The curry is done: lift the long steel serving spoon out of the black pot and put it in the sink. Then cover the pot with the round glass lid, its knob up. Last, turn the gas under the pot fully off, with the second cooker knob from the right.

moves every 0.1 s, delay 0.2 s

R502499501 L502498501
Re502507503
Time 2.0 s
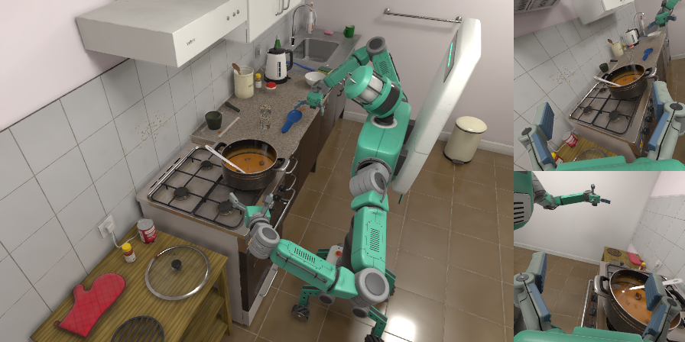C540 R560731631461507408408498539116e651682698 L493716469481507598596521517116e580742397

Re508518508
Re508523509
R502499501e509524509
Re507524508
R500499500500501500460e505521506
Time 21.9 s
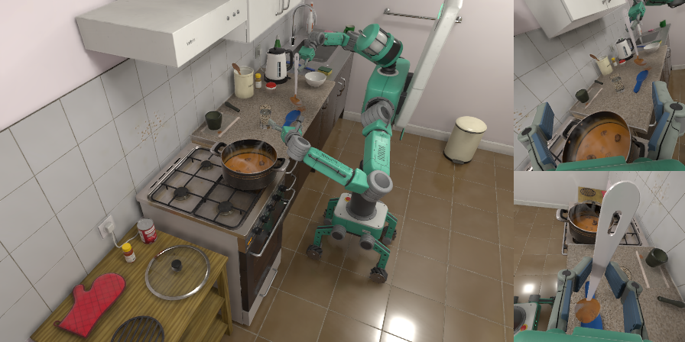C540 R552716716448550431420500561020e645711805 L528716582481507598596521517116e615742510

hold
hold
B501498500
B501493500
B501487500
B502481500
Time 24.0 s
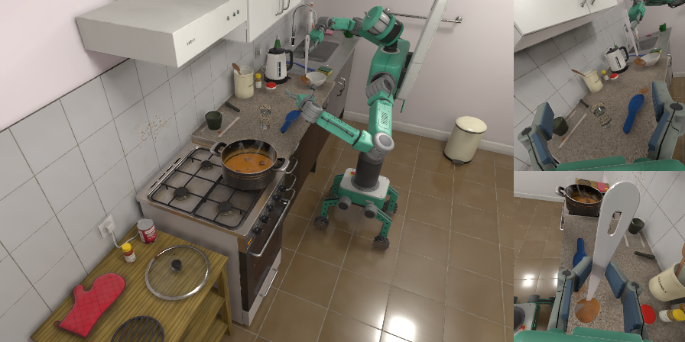C540 R576716791447550431421500561020e670711879 L551715657482507598596521517116e637742584

B509428500
B509427499
B510427499
B510427500
B509428500
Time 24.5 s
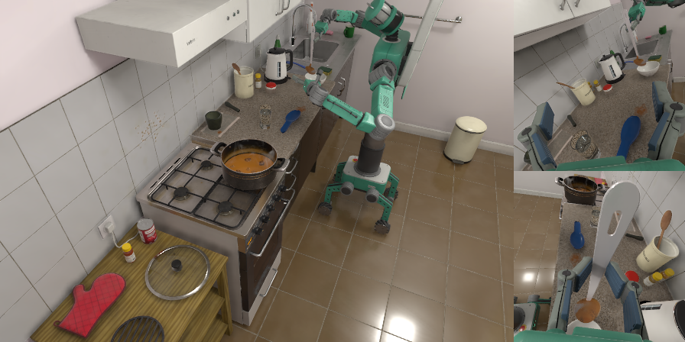C540 R588716829447550431421500561020e682711917 L563715696482507598596521516116e650742622

B509429499
B509430499
B509432500
B508435500
B508437499
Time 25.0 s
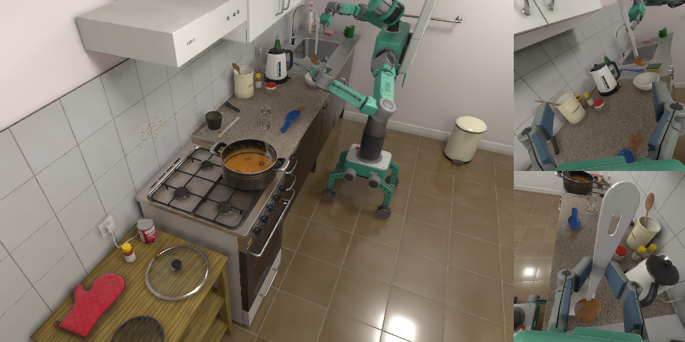C540 R600716867447550431421500561020e694711954 L575715733482507598596521516116e662742660

B508439499
B508442500
B507446500
B506450499
B506454499
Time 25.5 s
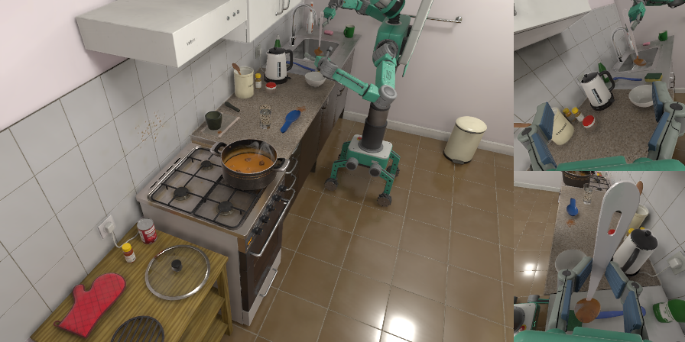C540 R611716899447550431421500561020e704711986 L585715765482507598596521516116e672743691

B505459500
B505463500
B504468500
B504473500
B503478500
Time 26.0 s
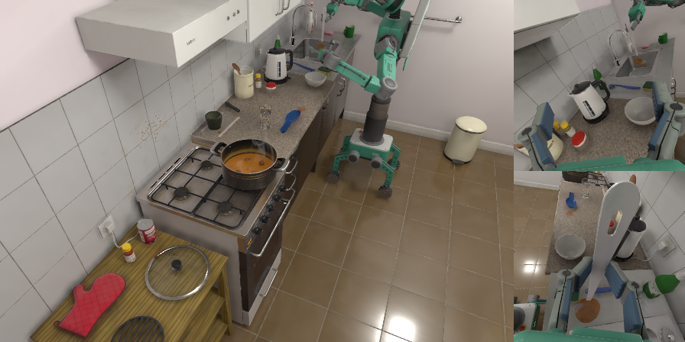C540 R618716918447550432421500561020e711711999 L592715785482507598596521516116e677743709

B502482500
B501487500
B501493499
hold
hold
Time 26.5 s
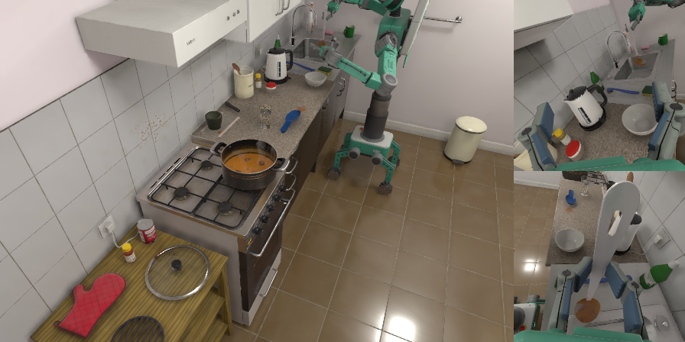C540 R621716929447550432421500562020e715711999 L595715795482507598596521516116e681743721

hold
hold
hold
hold
hold
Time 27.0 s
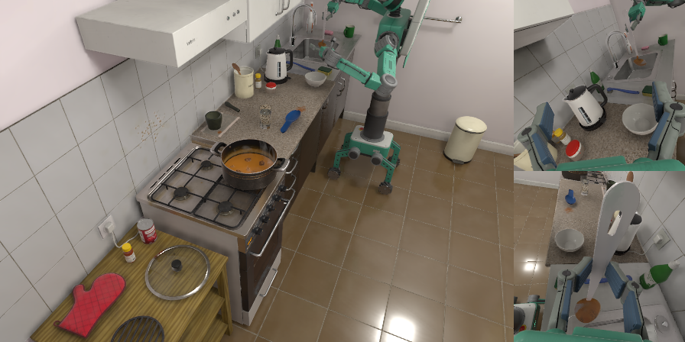C540 R620716927447550432421500562020e714711999 L595716794482507598597521516116e681743721

hold
hold
hold
R505506514
R509515528501500500500
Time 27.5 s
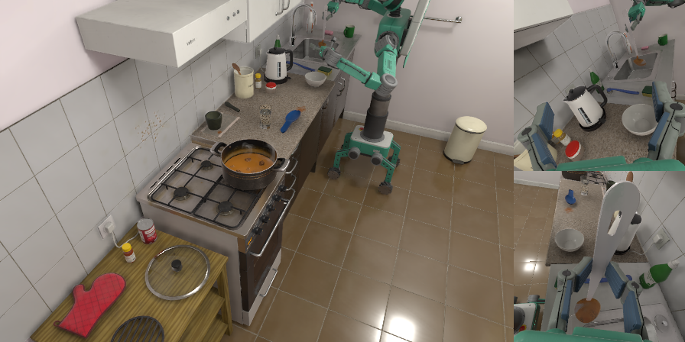C540 R621716928447550432421500562020e715711999 L595715795482507598597521516116e681742721

R512521540501500499500
R513524545
R513526548501500499500
R513526547
R513526546501500499500
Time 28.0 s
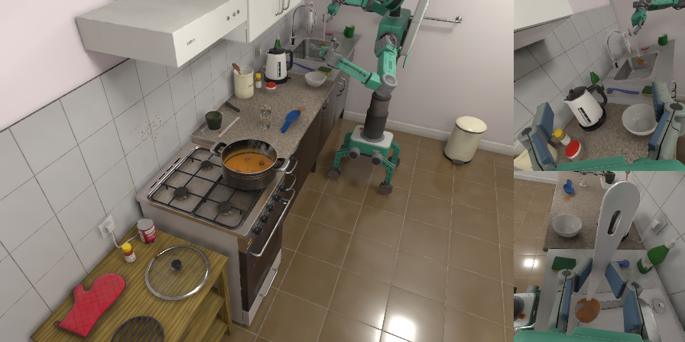C540 R626728949447551433421500562020e729720999 L595715795482507598596521516116e681742721

R513526545501500499500
R512525546502500499500
R512525546
R513526546501500499500
R513527546501500498500
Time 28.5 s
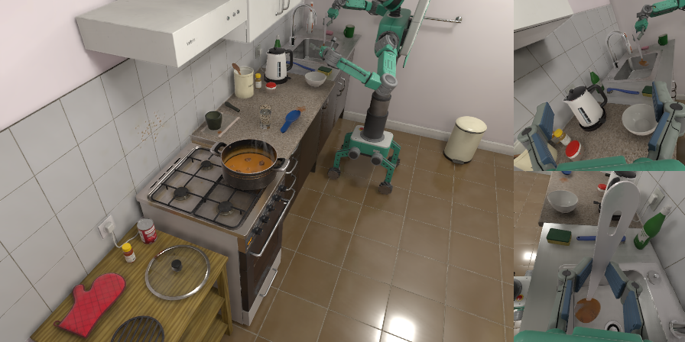C540 R631743974448553434421500562020e743727999 L595715795482507598596521516116e681742721

R512526545502500499500
R512526544502500499500
R511527542502500499500e507512499
R511528539502500498500
R510531536502500498500
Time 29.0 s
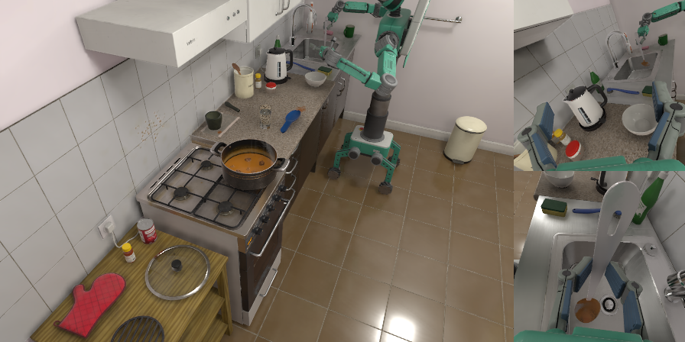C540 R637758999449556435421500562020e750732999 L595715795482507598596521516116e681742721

R508532531502500498500
R505535520503499498500
R501537509504499497500
R496537497505499496500
R491534487506499496500
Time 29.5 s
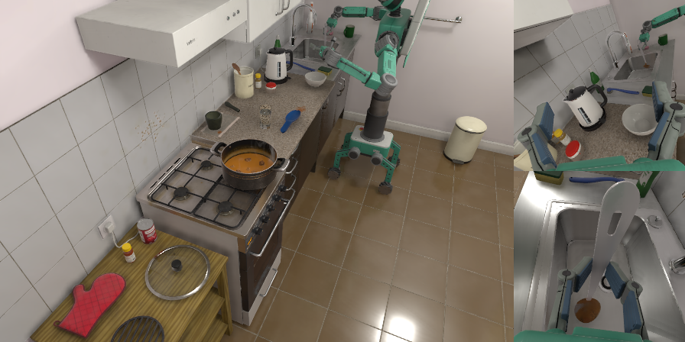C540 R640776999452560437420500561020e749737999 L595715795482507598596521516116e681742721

R485527477507499495500
R481522470507500495500
R479522467507500495500
R480527469507500495500
R482535472508500494500
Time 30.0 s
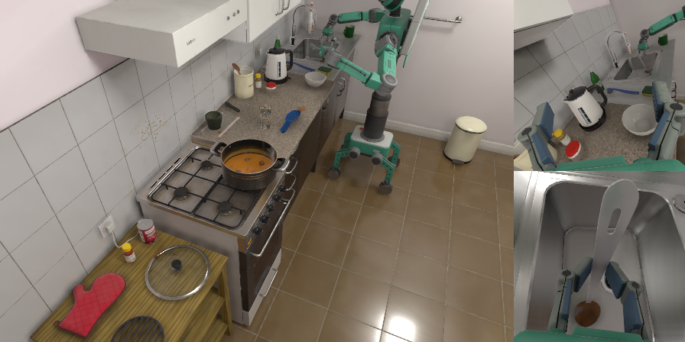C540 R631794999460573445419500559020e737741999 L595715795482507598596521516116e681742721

R484541475509500494500
R488546480509501494500
R492549484509501493500
R495551490509500493500e474519479
R498551495509500494500
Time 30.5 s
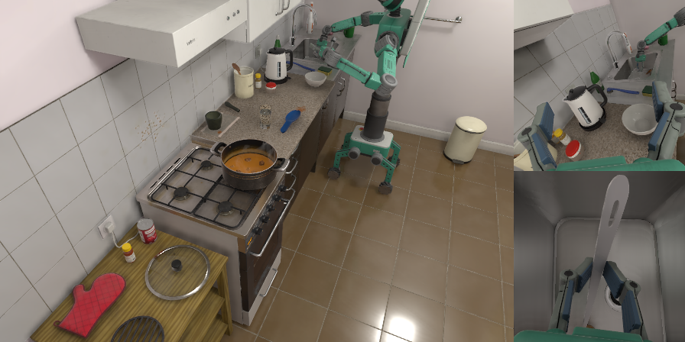C540 R623818987469586458419500559001e720746999 L595716794482507598597521516116e681742721

R501547498508501495500
R501538500506501496500
R501529500504500497500
R501520501503500498500
R502510500
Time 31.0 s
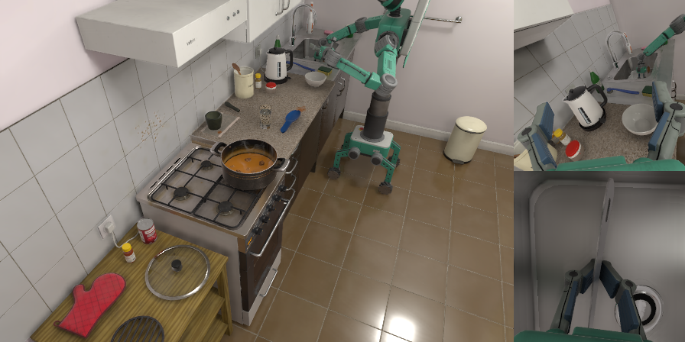C540 R621842985478593470419500559000e711755999 L595716795482507598597521516116e681742721

hold
hold
hold
R501498501500500500540
R501498501500500500540
R501498500500500500540
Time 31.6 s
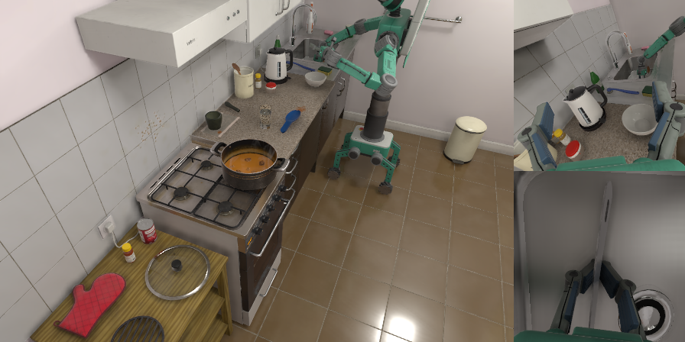C540 R622845985479593471420500559000e710756999 L595715795482507598596521516116e681742721

R501498500500500500540
R501498500500500500530
hold
R501496500
R501484499498501502500
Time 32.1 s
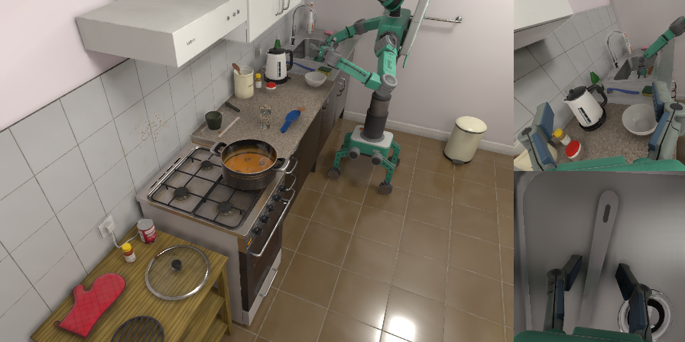C540 R621844985479593471420500560049e710756999 L595716795482507598596521516116e681742721

R502469499497501503500
R503456500495502504500
R502448499494502505500
R502445499494502505500
R502445499493503505500
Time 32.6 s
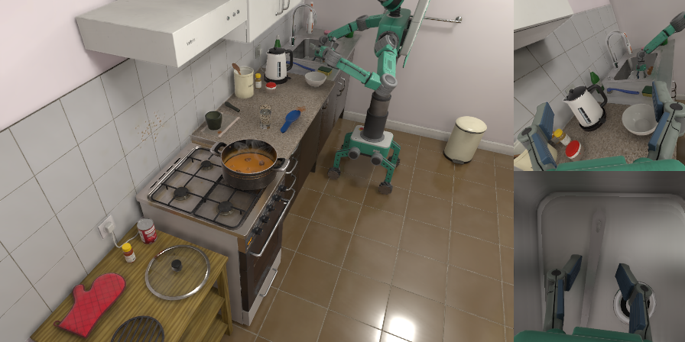C540 R622827984472590466421499562049e716748999 L595715795482507598597521516116e681742721

R503446499493503505500
R504446499494503505500e517486512
R508446501494503506500
R513448503494503507500
R520451504494504508500
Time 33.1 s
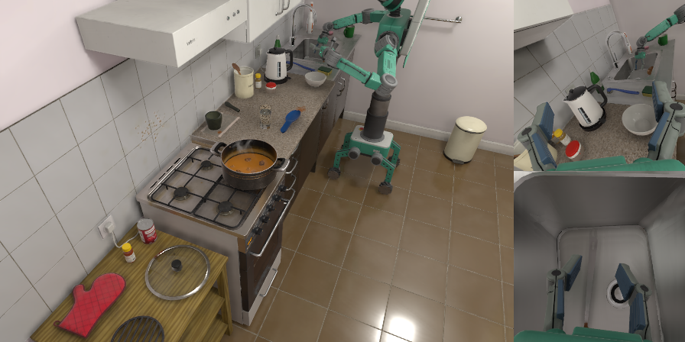C540 R623798984461582458425499567049e728738999 L595716795482507598597521516116e681742721

R527453506495505509500
R533458508496506510500
R537463509496506510500
R540465510496506510500
R540466510497506510500
